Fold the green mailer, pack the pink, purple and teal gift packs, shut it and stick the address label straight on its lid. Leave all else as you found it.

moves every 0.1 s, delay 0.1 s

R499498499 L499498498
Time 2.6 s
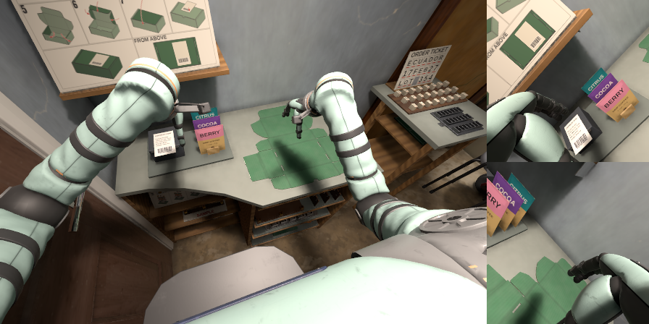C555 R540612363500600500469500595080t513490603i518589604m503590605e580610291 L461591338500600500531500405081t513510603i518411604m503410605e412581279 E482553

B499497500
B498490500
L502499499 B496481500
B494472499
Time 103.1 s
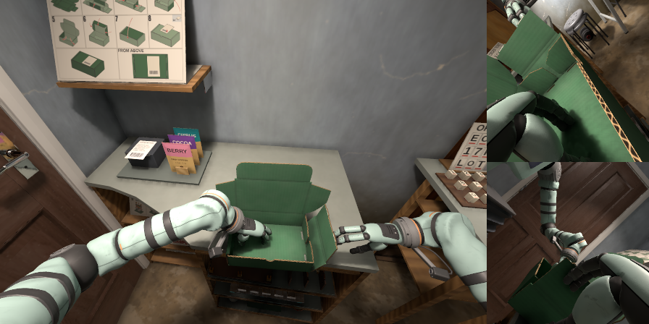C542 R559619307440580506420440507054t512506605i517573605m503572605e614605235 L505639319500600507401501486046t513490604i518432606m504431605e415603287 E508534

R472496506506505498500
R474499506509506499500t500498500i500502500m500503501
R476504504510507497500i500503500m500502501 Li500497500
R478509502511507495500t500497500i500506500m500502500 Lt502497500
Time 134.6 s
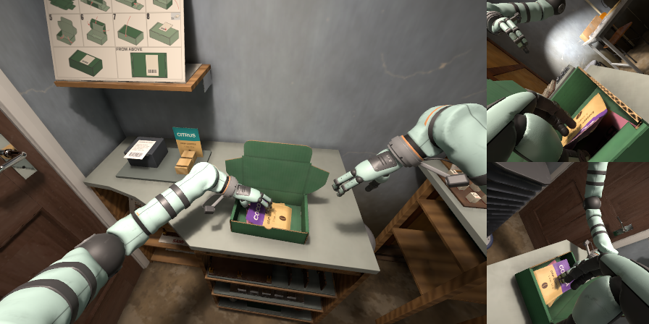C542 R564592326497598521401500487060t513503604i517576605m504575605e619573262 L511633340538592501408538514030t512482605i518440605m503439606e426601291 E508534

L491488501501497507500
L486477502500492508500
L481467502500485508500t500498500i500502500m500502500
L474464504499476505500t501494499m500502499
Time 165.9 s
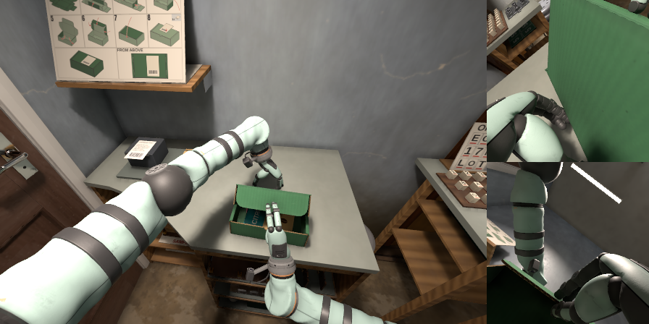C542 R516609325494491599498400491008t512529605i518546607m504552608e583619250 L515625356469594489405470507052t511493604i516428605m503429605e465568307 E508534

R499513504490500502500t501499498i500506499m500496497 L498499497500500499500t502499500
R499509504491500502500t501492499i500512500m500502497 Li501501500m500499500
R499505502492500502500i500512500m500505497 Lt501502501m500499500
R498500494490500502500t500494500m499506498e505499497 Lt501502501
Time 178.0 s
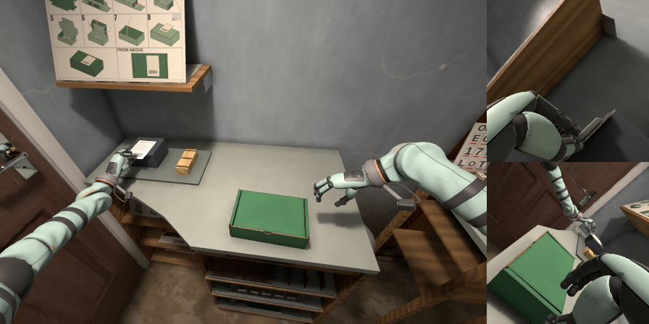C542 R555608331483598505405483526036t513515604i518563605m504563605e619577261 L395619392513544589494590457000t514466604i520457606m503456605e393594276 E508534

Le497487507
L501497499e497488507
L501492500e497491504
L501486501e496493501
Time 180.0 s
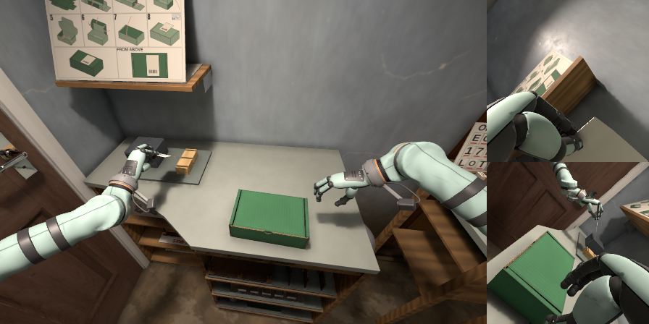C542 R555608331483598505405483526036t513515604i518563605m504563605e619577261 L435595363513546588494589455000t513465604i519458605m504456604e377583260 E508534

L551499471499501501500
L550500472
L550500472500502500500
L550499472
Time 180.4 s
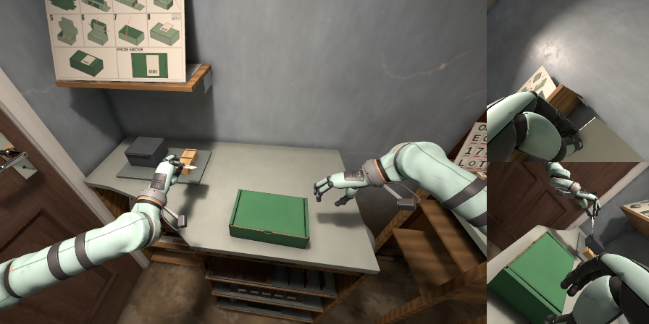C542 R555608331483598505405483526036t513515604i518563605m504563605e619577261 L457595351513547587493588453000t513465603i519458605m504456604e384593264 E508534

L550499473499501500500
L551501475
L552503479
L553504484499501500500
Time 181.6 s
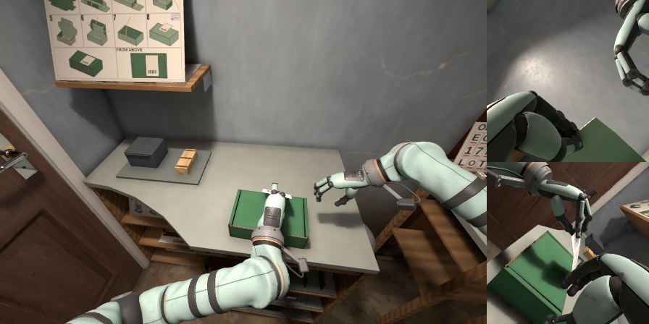C542 R555608331483598505405482526036t513515604i518563605m504563605e618577261 L521601330515550585491587451000t513465603i519458605m504456604e441621269 E508534

Lt502487495i498512494
hold
L499498499
Lt504487495i502511495
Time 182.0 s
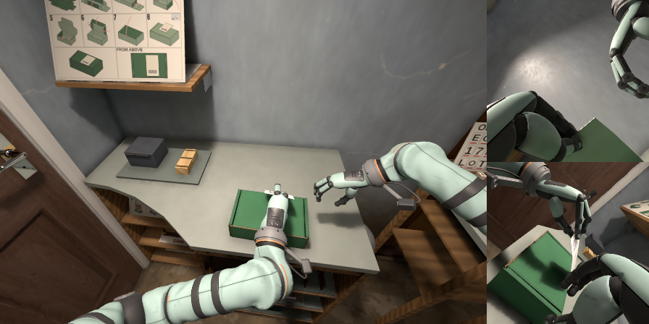C542 R555608331483598505405482526036t513515604i518563605m504563605e618577261 L522601330516550585491587451000t512466603i515458605m504456604e442621269 E508534

L499498500
L499499501
hold
hold
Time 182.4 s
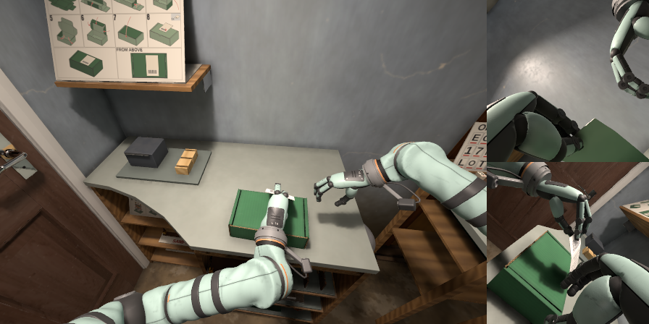C542 R555608331483598505405482527036t513515604i518563605m504563605e618577261 L522601330516550585491587451000t514466604i521459605m504456604e442621269 E508534

L499501498499495496500
R498499500 L499505498499490493500
R491501503499499499500 L499509497499490493500
R482503507499498497500 L499511496499491494500
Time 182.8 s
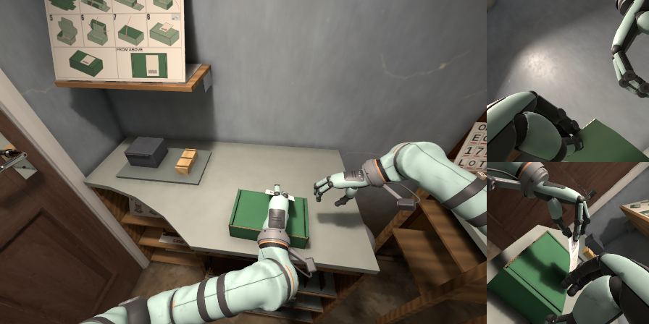C542 R555608331483598505405482526036t513515604i518563605m504563605e618577261 L522603330512550586499586450000t514466604i521460605m504456604e446622266 E508534

R469505513499498495500 L497513494
R458507517499497494500 L496514492i495511495
R454509519499496493500 L496515490499500500500
R454511520498497492500 L497516489498500500500
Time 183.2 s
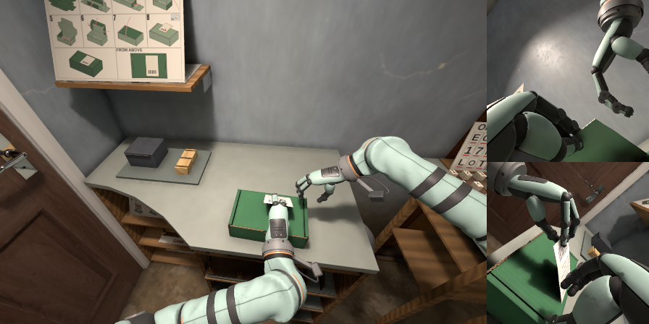C542 R542611337489599503403489523036t513515604i518563605m504563605e608578272 L521609328508550586508586449000t514466604i521460605m504456604e448625261 E508534

R461515516499497493500 L498516490495500501500
R471519511500498495500 L498515492492500501500t503485494
R483519506 L499511494492500501500
R494516502 L500507495493500502500
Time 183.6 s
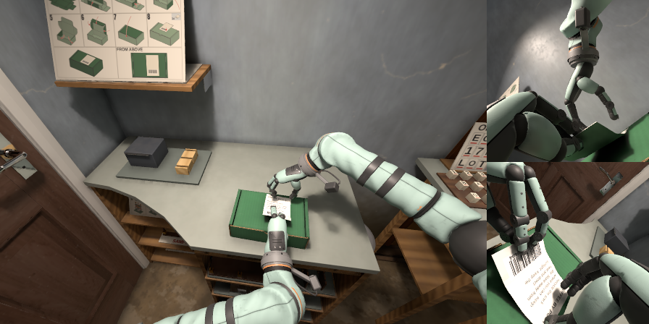C542 R527619344499600500402499519036t513515604i518563605m504563605e593578283 L521616323507556582507582443000t513466604i522461605m504455604e447626256 E508534

R499510499 L500503497i494511495
R500505499 Lt503489496m500504498
Lt501496499i498503499m500501500
Lt500501500i501500500m500499500
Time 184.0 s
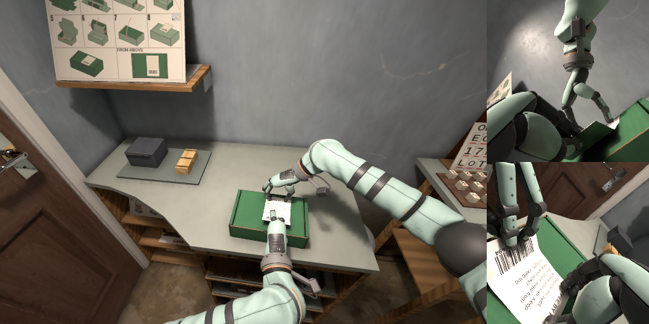C542 R525623345499600500402499519035t513515604i518563605m504563605e590581284 L520619323506561579506578438000t513467604i520460605m504456604e448627256 E508534

Rt500500501i500501500m500501501 Li502499500m500498500
Rm500502501 Lt500501500i502498501m500497500
Lt500502500i501497501m500496501
Lt500505500i502491500m500493501
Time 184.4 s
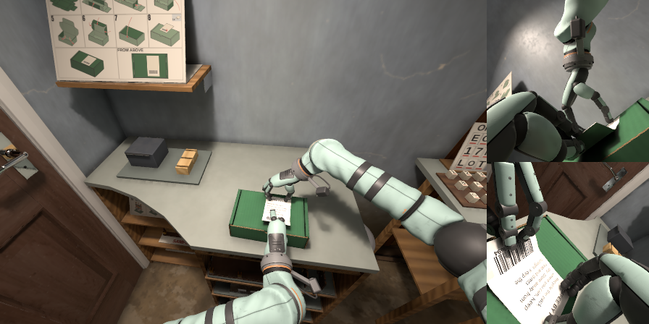C542 R525623345500600500402500519035t513515604i518563605m504563605e590580284 L520619323506562579506578438000t513469604i521460605m504454604e448627256 E508534

Lt500507500i500486501
Lt500507500i497489500m499497501
Rm499503501 Lt501506499i497494500m499499500
hold
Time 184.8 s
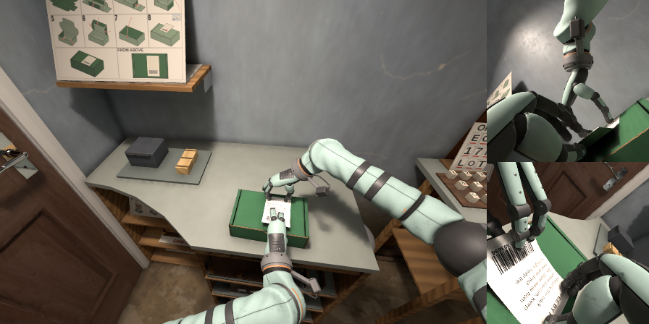C542 R525623345500600500402500519035t513515605i518564605m504563605e590580284 L520619323506562579506578438014t512475604i522449606m504448605e448627256 E508534

Lt501503500i498500500
L500498498
L499498495
L498498492501501500500t501500500
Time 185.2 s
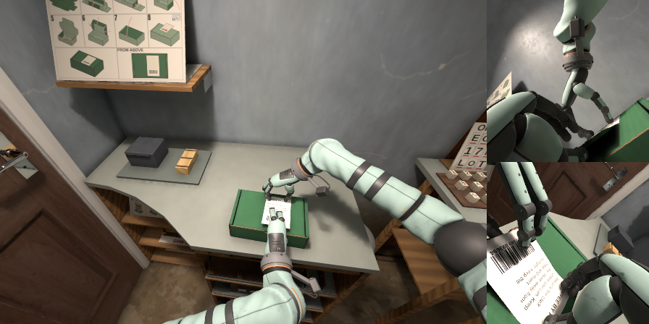C542 R525623345500600500402500519036t513515605i518564605m503563605e590580284 L520619323506561579506578438018t512478604i518447605m503448605e448627256 E508534

Rm500503501 L497499486502503501500t500498500
Rm500503501 L496500482503504501500t500495500
L495503479504504502500
Rt499499500 L496507477505505502500
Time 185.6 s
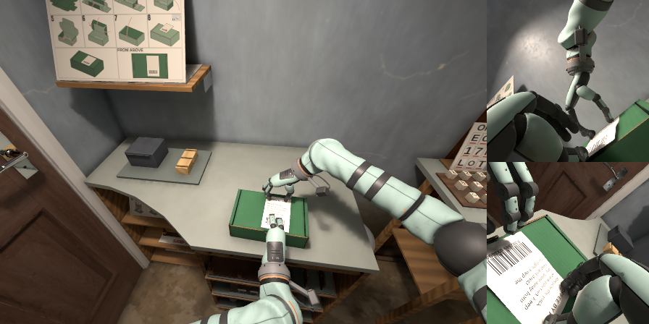C542 R525623345500600500402500519035t513515605i518564605m503563605e590580284 L519619317509559580503580440017t513477604i518447605m503448605e444628253 E508534

L498515481505505502500
L500522487506505503500e486499503
L502525494505505503500
R500505499499499500500m500504501 L503523501504505502500
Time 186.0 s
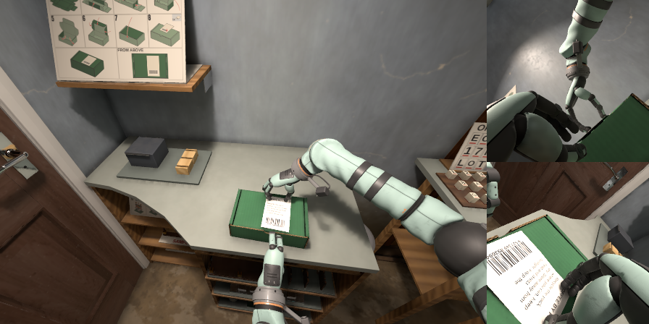C542 R525623346500600500402500519036t513515605i518564605m503563605e590580285 L519625309513553584495585447014t513474604i518447605m503448605e438628251 E508534

Rt499499500 L503514507
L503506511
L502501510
L501499506
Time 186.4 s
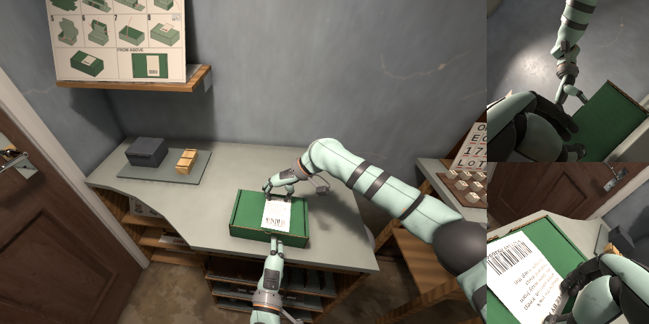C542 R525623345500600500402500518036t513515604i518564605m503563605e590580285 L520632312516550585491587451014t513474604i518447605m503448605e437627254 E508534

R499505494500500500500 L500499503
R498505488
R497505480
R496505474
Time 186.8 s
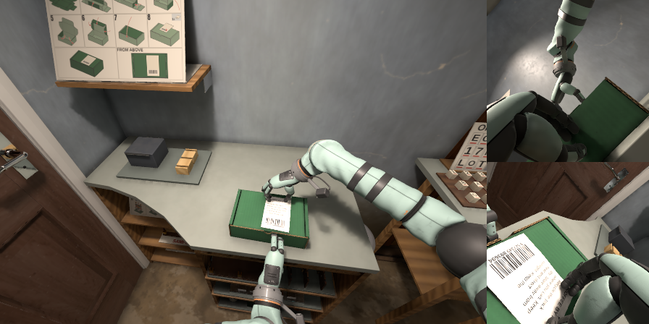C542 R524623343500600500402500519037t509515604i518564605m503565605e591581283 L521633313516550585491586451013t513474604i518448605m503448605e437627255 E508534

R496505472t504500500i500499500m501502501
R495505472t503500500m501501501
R495505472
R495505473t503503500i500499500m501500500
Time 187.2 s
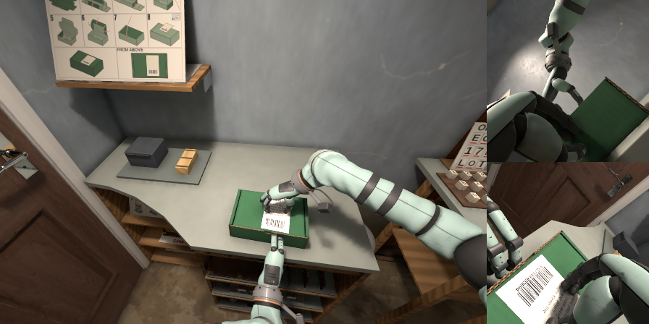C542 R522623333500600501402500519037t511515604i517563605m503566605e597582279 L521633313516550585491586451013t513474604i518448605m503448605e437627255 E508534

R497505477t502508500i500496500m500498500
R498504483t502511499i500494499m500497500
R499504490
R499504496t503503500i500499500m500497500
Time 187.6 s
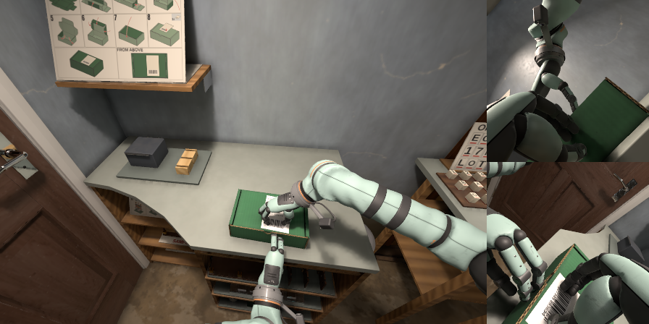C542 R521623324500600501402500518030t510519604i517560605m503564605e601583276 L521633313516550585491586451013t513474604i518448605m503448605e437627255 E508534

Rt502499500i500502500m500499500
Rt502497501i500503501
Rt502497501i500503501m500500501
Rt502496501i500503501
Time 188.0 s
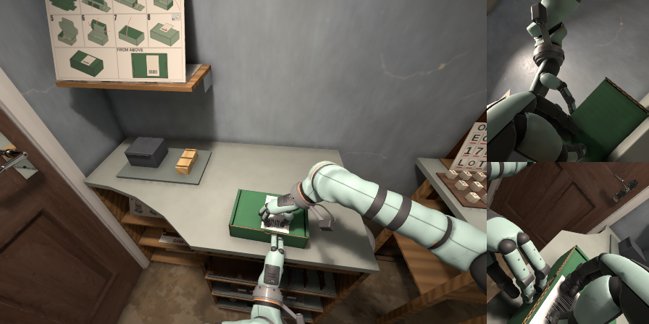C542 R521623324500600500402500518026t511521604i517559605m503562605e601583276 L521633313516550585491586451013t513474604i518448605m503448605e437627255 E508534

Rm500501501 L500499500
Ri500504500
Rt502495500 L500499500
hold
Rt501496501
hold
R502498498500501501500
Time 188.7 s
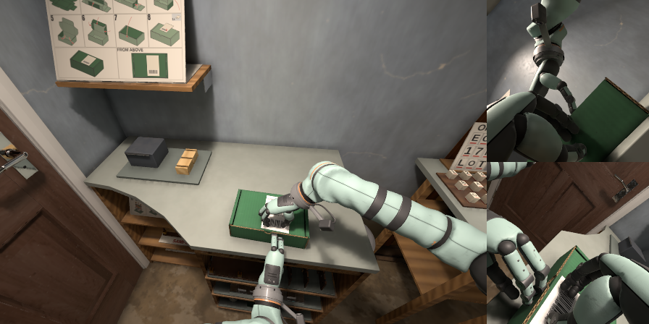C542 R521623324500600500402500518030t512519603i517561605m503561604e601583276 L521633313516550585491587451013t513474604i518448605m503448605e438627255 E508534

R503488498500503502500
R513479498501507504500 L497498497500501500500i499500500
R530474497503509507500t500498500i500501500m500501500 L491495490500502500500
R544475496503511508500 L481489487499503500500
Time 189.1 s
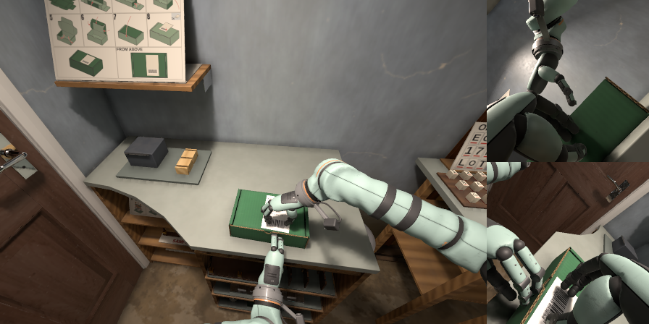C542 R523619323496600501403496524033t512517605i517562605m503563605e605582274 L520633313516550585491586450013t513474604i518448605m503448605e437627255 E508534

R554481496503512508500 L468482490499505501500e460492502
R558485497503511508500 L457478496498505501500t500506500i501493500m500494500e449485508
R559487498503511508500 L451476503498505500500t500511500i501488500m500488500
R551489498502510507500 L450476509498504500500
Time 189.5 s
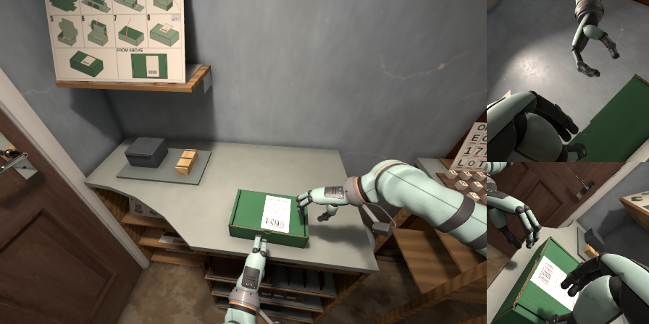C542 R545610323484598508410483539035t512516604i518563605m503563605e621578257 L507626309521553582487585449015t513475604i517447605m503447605e420624255 E508534

R538491498502507505500 L451476511498503500500i500494500m500494500
R523494498501505503500 L458479511499502500500
R509497499 L469484508500502501500
L481490505500501501500
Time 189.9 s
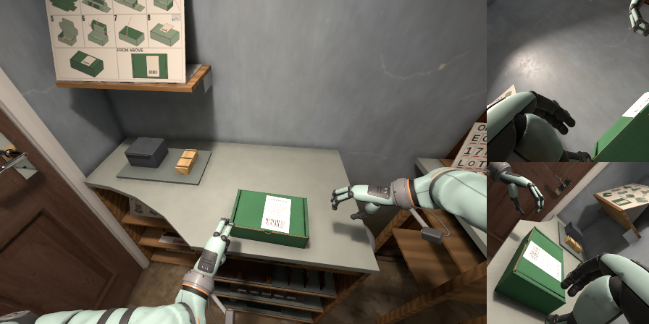C542 R563607322477596513417474549035t512515604i518563605m503563605e629575244 L487616313526555579483583447035t513484604i518437605m503437605e397610260 E508534

hold
L499498500
hold
hold
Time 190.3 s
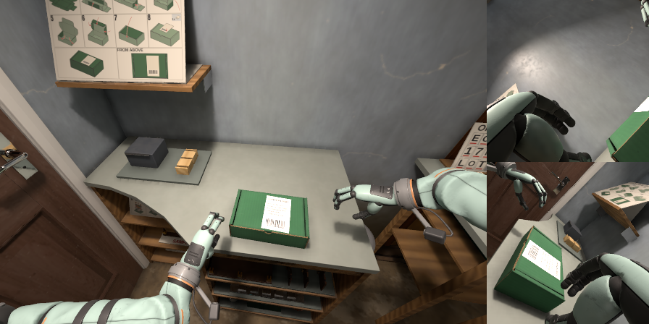C542 R563607322477597513417474549035t512515604i518563605m503563605e629575243 L483614314526556579482583447036t513485604i518437605m503437605e392605260 E508534

R499499499 L499499499
hold
hold
hold
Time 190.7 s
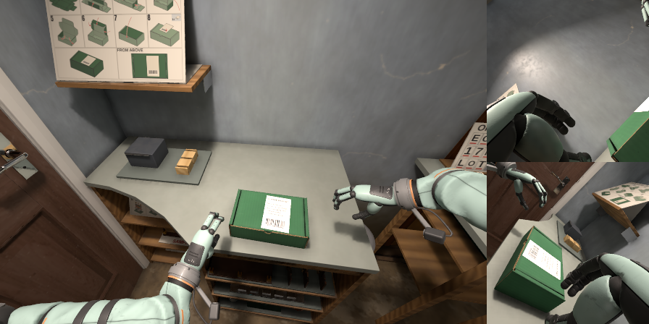C542 R563607322477597513417474549035t512515604i518563605m503563605e629575243 L483614314526556579482583447036t513485604i518437605m503437605e392605260 E508534

hold
hold
hold
hold
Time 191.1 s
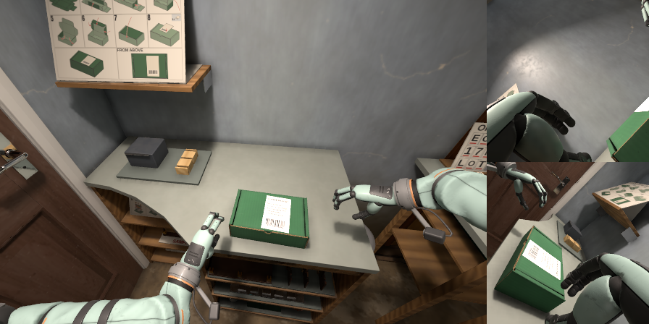C542 R563607322477597513417474549035t512515604i518563605m503563605e629575243 L483614314526556579482583447036t513485604i518437605m503437605e392605260 E508534

done
